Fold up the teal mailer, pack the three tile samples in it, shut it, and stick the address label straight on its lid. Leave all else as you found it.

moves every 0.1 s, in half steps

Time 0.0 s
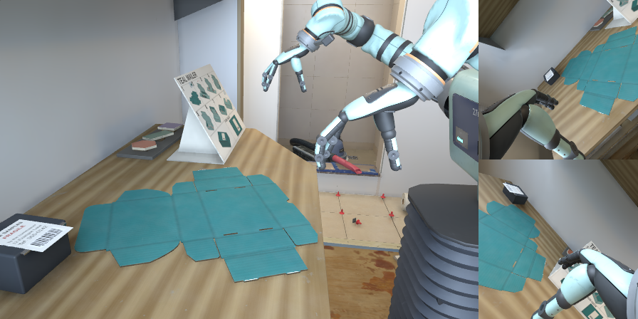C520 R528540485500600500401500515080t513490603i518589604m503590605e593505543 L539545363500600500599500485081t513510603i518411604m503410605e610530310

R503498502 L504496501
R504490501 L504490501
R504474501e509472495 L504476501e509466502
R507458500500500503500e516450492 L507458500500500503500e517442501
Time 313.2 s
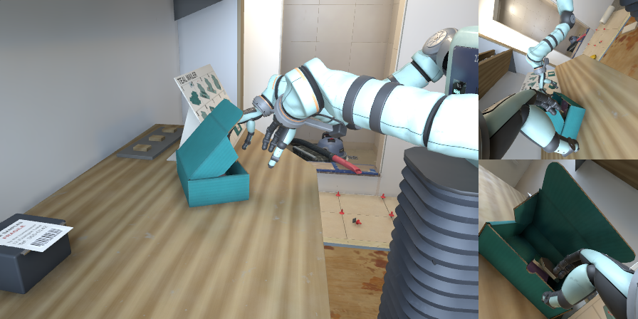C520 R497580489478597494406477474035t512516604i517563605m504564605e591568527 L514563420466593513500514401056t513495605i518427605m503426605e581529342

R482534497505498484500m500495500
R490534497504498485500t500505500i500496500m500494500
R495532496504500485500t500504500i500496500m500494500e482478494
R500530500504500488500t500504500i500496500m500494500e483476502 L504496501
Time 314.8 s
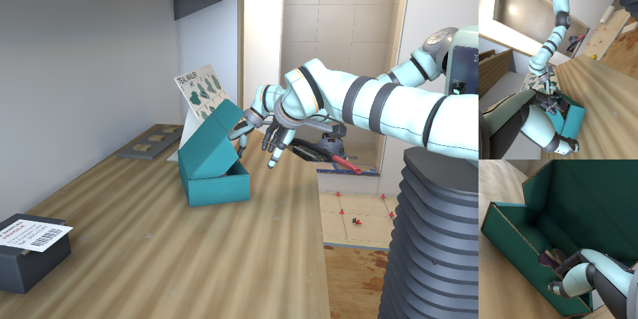C520 R494591488493600498404493473000t513532605i518544605m503544606e586562525 L514563419466593514500514401056t513495605i518427605m503426605e581529342

R534496488500508500500t502520491i499489494m501490495
R541496486500508500500i499489495
R547496485498510499500
R549496485498510499500e520520507
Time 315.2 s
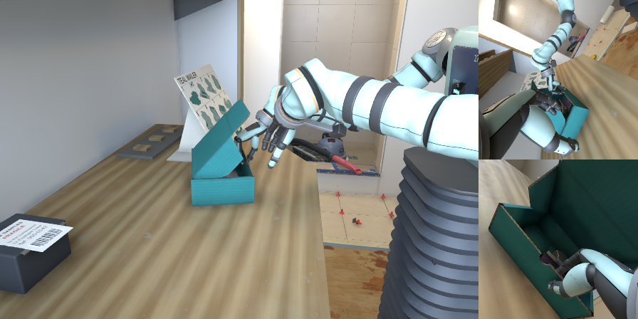C520 R504591484493600498402493480000t513534604i516544605m504543606e592569524 L514563419466593514500514401056t513495605i518427605m503426605e581529342

R552496485500512500500e518516516
R555496484500512500500
R559496485500512500500
R559496485501512498500e526522500
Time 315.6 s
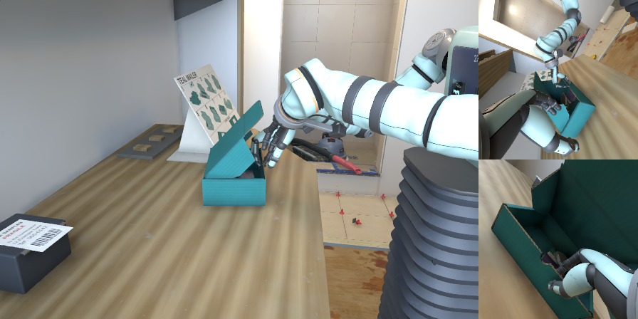C520 R516591481492600499401492490000t513534604i516544605m504543606e598575526 L514563419466593514500514401056t513495605i518427605m503426605e581529342

R561496486500512497500e520514507
R560498488500514497500e524520498
R559498490500514500500e529524489
R557496491500512500500e525520494
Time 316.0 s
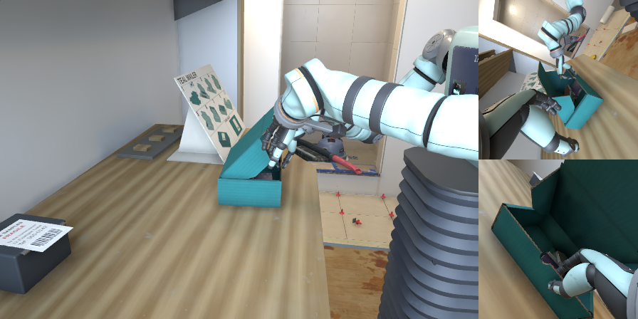C520 R529591478492600500400492500000t513534604i516544605m504543606e604579526 L514563419466593514500514401056t513495605i518427605m503426605e581530342

R555496494500512497500e520512500
R551498496501510498500e520512497
R546496495500510500500e516510499
R542496495500510500500e510506503
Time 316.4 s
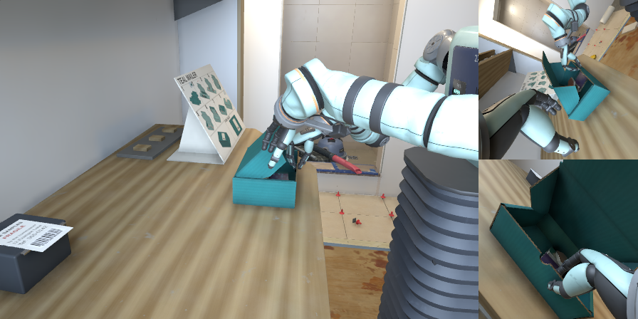C520 R538591477492600500401492507000t513534604i516544605m504543606e609583526 L514563419466593514500514401056t513495605i518427605m503426605e581530342

R535496497501506498500e510506497
R528498499500506497500e512510491
R517498501e509506492
hold
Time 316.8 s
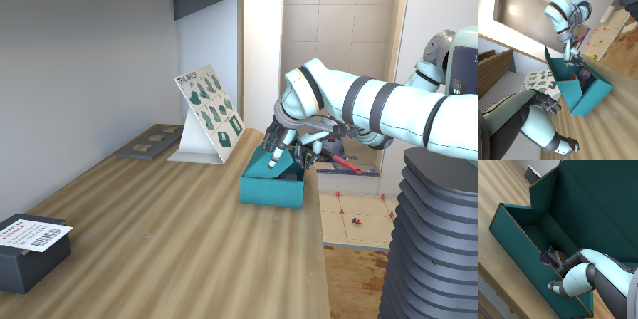C520 R544591476493600501401493511000t513534604i516544605m504543606e612584526 L514563419466593514500514401056t513495605i518427605m503426605e581530342

hold
hold
R502496501
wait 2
R503494502
hold
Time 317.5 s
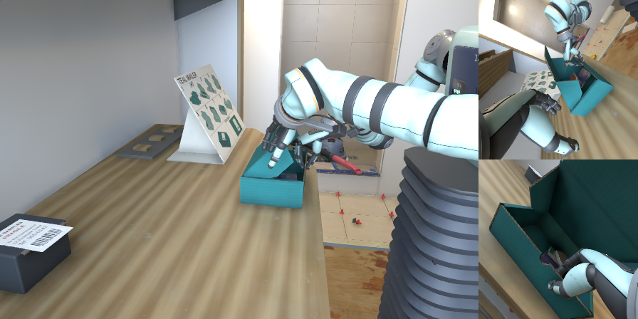C520 R544591476493600501401493511000t513534604i516544605m504543606e612584525 L514563419466593514500514401056t513495605i518427605m503426605e581529342

hold
hold
Rt500510497i500494498m500495498 L495516509502506497500
R502492501t500499500i500499500m500499500e489492511 L488534516506514492500
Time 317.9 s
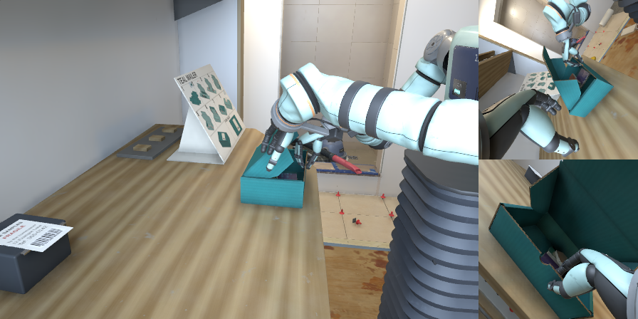C520 R544591476493600501401493511000t513533604i516544605m505543606e612584525 L513566420468593516497516401056t513495605i518427605m503426605e580531343

R502490501i500501500m500501500e483490515 L487540517507518490500
R502484501500500503500t500499500i500502500m500502500e485490509 L487540517507518490500
R503474500500498503500t500499499i500502499m500502499 L487540517506518492500
R500466500500498503500t500499500i500503500m500503500 L488538519506518492500
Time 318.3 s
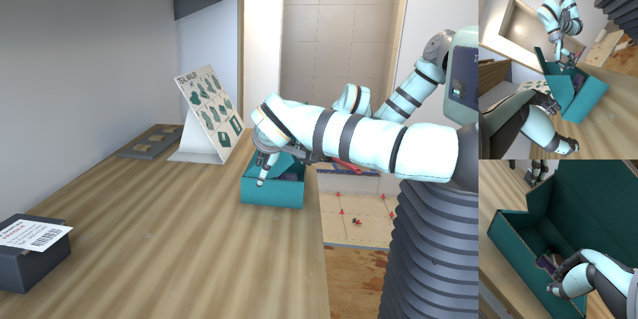C520 R544587476492600501401492510003t513530604i516546605m505545606e609582527 L510575424478594525484522404056t513495605i518427605m503426605e575539352

R494464498501496506500t500492499i500508500m500511499 L491538518506514492500
R487466497500496510500t500491500i501507501m500509500 L494538518505512494500
R475478496502496514500t500494500 L496536515501508496500
R462492496501494518500t500499500i501503500m499502499 L502534514
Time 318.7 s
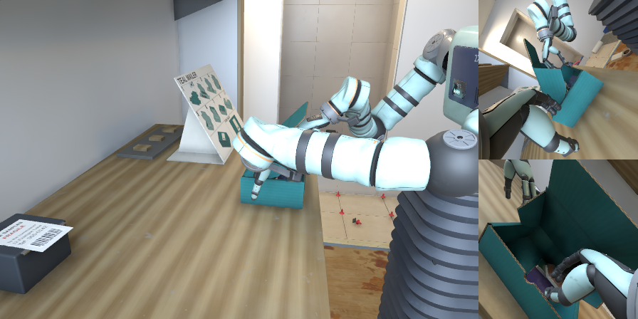C520 R540582475485599502401485508018t513522604i517553605m505554606e605580527 L508583427485594530478526406056t513495605i518427605m503426605e572544360

R458508495500494523500m499501499 L505534514500500500500
R456520494502496527500 L505532514
R458526495501498528500 L504528511
R461526495499498527500 L506526512499500502500
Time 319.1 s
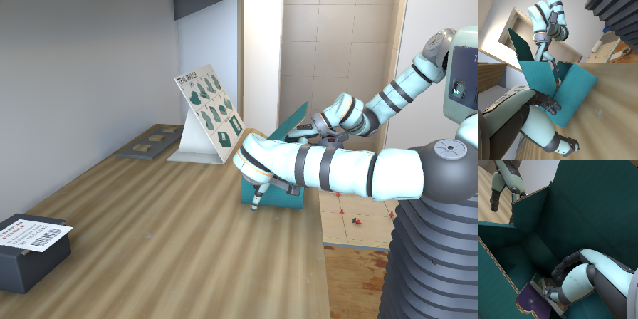C520 R530586474467594502406467505019t513523604i517555605m504555605e602576534 L509591430485594530478527406056t513495605i518427605m503426605e572549364

R465526496500496523500 L505520509
R468524498501498518500 L505512509
R469522501499500514500 L504506511
R472518501499498512500 L504504508
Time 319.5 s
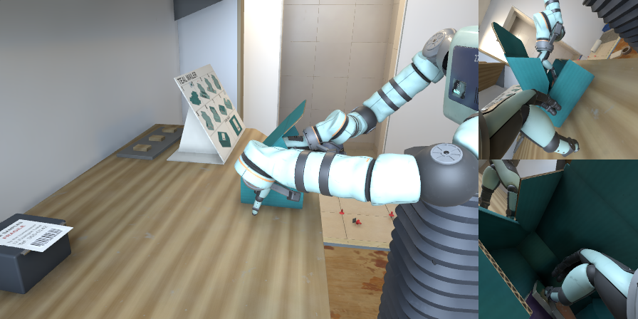C520 R520592473453588502412453504019t513524604i517555605m504555605e601574535 L509595432485594530478526406055t513495605i518427605m503427605e572551365

R484510501500498507500 L504500505
hold
Lm501499500
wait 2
Lm500498500
L503496502
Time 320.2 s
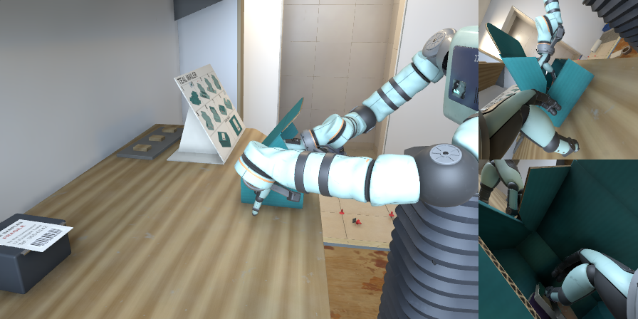C520 R519593473451587502413451503019t513524604i517555605m504555605e600574535 L509596433485594530478526406055t513495605i518427605m504427605e572551365

L505496504
hold
Lm500497500
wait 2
R502502504
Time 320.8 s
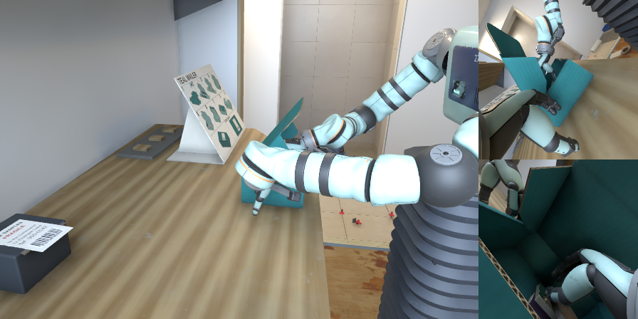C520 R519593473451587502413451503019t513524604i517555605m504555605e600574535 L509596433485594530478526406056t513495605i518427605m504427605e572551365

R502508507
R505510506
R505510504
R502508501
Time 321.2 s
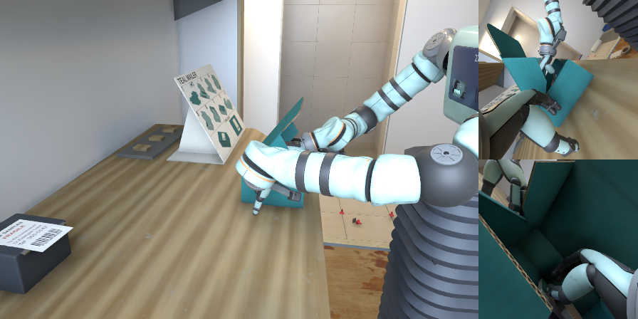C520 R519595474451587502413451503014t514528603i517555605m504555605e601574536 L510595433485594530478526406056t513495605i518427605m503426605e572551365

R500504497
R500502493t499493502
R501502488
R504502485t500491503 Lm500498501
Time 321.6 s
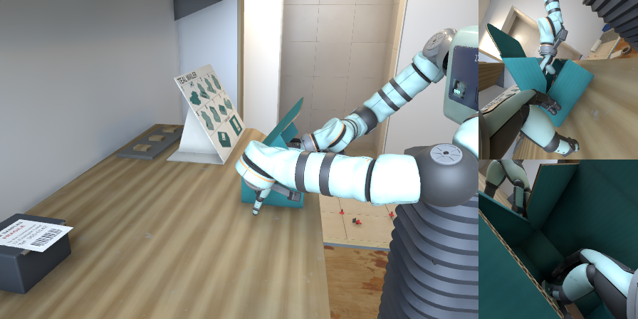C520 R519596472451587502413451503013t511529603i517555605m504555605e601574534 L510595433485594530478526406056t513495605i518427605m504426605e572551365

R504502485t501490503e491498488
R501502488t502489503
R502502491t503488502 Lm500498500
R502502494t503488502
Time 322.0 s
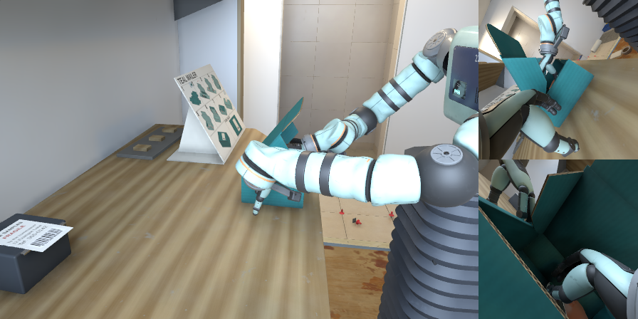C520 R519595469451587502413451503015t512527604i517555605m504555605e600574532 L510595433485594530478526406056t513495605i518427605m504426606e572551365

Rt502488502
R506496499t502488502 Lm500498499
R509490502t502488502
R506490502t500495500
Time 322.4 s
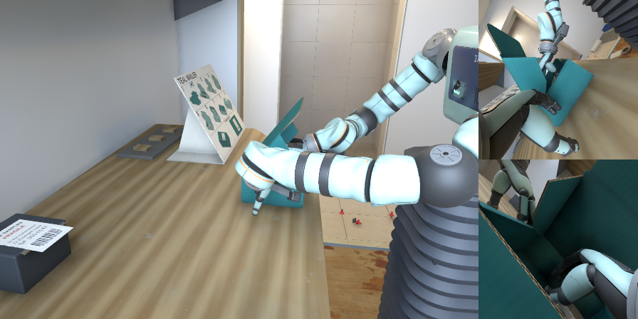C520 R520595469452587502413452503026t514516606i517555605m504555605e600575532 L509596433485594530478526406056t513495605i518427605m504426605e572551365

Rt499505499
Rt499507499 Lm500499500
Rt499506499
R504494501t499504499 L503492500t500503500i500496500m500496500
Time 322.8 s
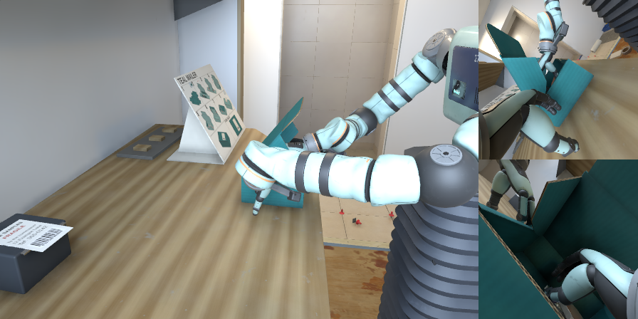C520 R520594469451587502413451503020t513522605i517555605m504555605e600575532 L510596433485594530478526406056t513495605i518427605m504426605e572551365

R514482501 L509476492499500502500t500509500i500491500m500489500
R526472502 L516460482498498503500t500513499i500489500m499483499
R536468505501498496500 L533448477495496506500t500512498i500491499m500485499
R541466509500496493500 L551442479493494510500i500493499m500494500e528464431
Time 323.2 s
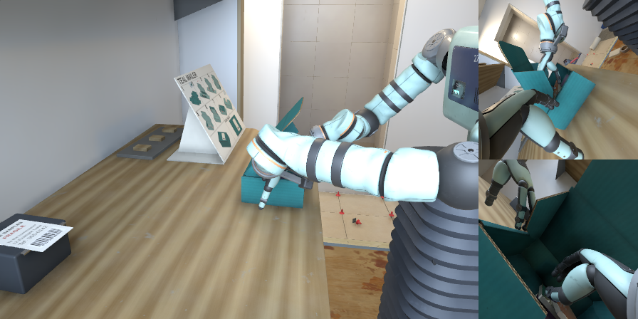C520 R526589470453588501412453502018t513524604i517555605m504555605e602576533 L514587429480594526479522405081t512508604i518415605m503409605e575548357

R545464514500494490500e511500519 L568444487492494514500
R551466519500492487500e512500524 L578450497491494515500t500502500
R551470529500486490500 L582462518491494515500m500501500
R551476539500482493500 L584476539493494515500m500501500
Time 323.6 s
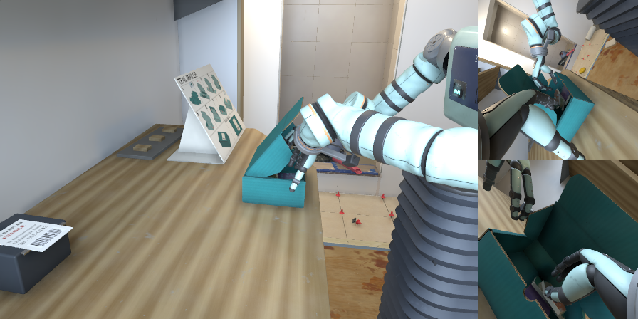C520 R537582474460592497409460494018t513524604i517555605m504555605e606576540 L530577430467593518482513402081t512511603i518411604m503411605e583539343

R549486551500476497500 L579486558495494514500
R549494561499470502500 L569494571496494512500
R547498564499468504500e552442616 L552498583495494509500
R542502560499470504500 L533502591495494506500
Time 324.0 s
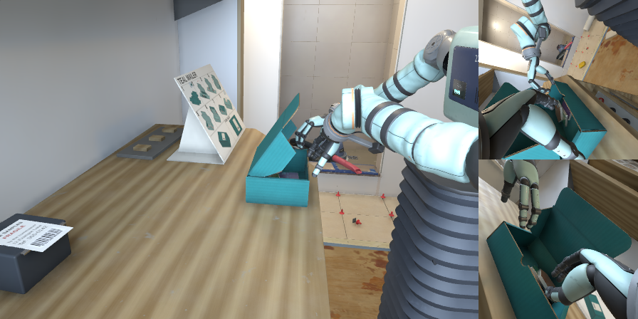C520 R547581487460591489413458474018t513524604i517555605m504555605e615569561 L543577446459590512486507401081t512511603i518411604m503410605e580540347

R530508553499478502500 L518506595498496503500
R519514545500486500500 L508508592497496500500
R510516530500492500500 L497514583497496500500e467534588
R503516520 L488520574497496498500
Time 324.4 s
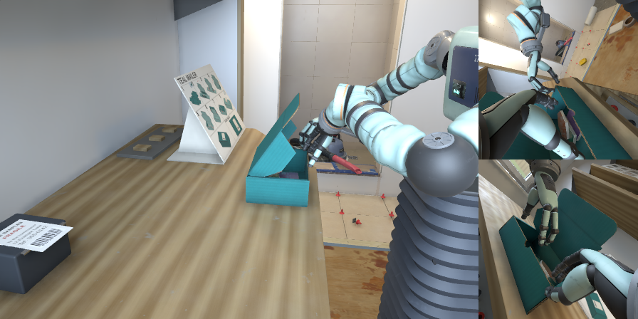C520 R550585495460591485416458466018t513524604i517555605m504555605e625560573 L543580466458590509490505401081t512511603i518411604m503410605e570547365

R500514510 L482524562498498496500
R500510503 L478528551500500497500
R500506500 L478532536500500497500
Rm500499501 L480538523
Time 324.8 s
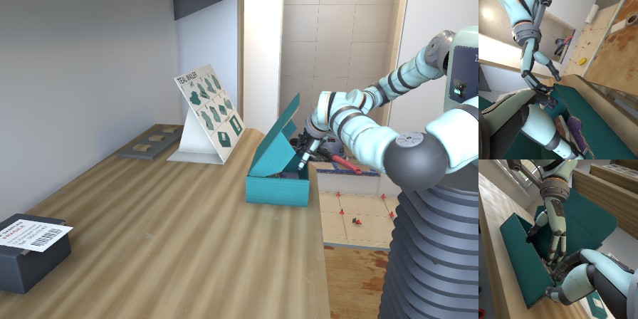C520 R550586496460590484416457466019t513524604i517555605m504556604e626560574 L539587476461592507490504401081t512511603i518411604m503410605e567551378

L481538515
Rm500498501 L483536512
L490522507
Rm499498501
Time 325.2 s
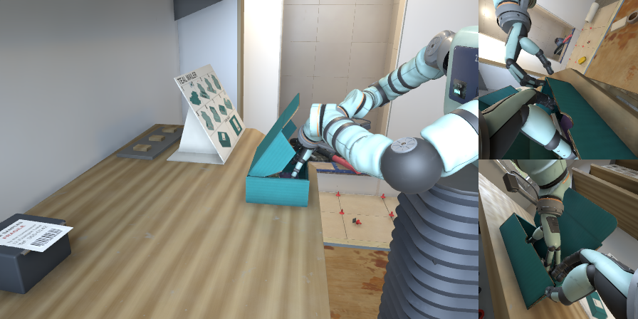C520 R550586496460590484416457466018t513524604i517555605m504555605e626560574 L536594478461592507490504401081t512511603i518411604m503410605e568554382

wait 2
Rm500498501
hold
L498498499
Rm500498501
L498498499
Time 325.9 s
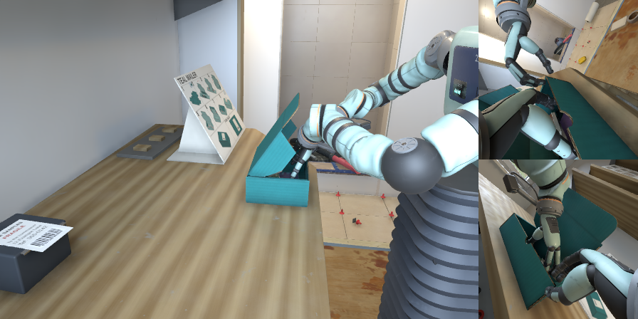C520 R550586496460590484416457466018t513524604i517555605m503555605e626560574 L535594478461592507490504401081t512511603i518411604m503410605e568554382

hold
Rm500498501
L502500501
L501508506500496500500
L498518509500492500500
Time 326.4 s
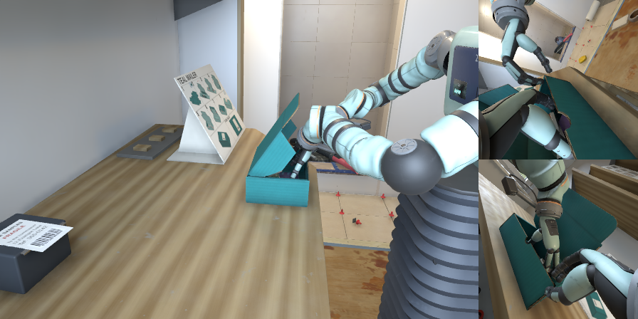C520 R550586496460590484416457466018t513524604i517555605m504555606e626560574 L535595479461592507492504400081t512511603i518411604m503410605e568555383

L497520508500492500500
L495520506
L494518505500498500500
L493516502
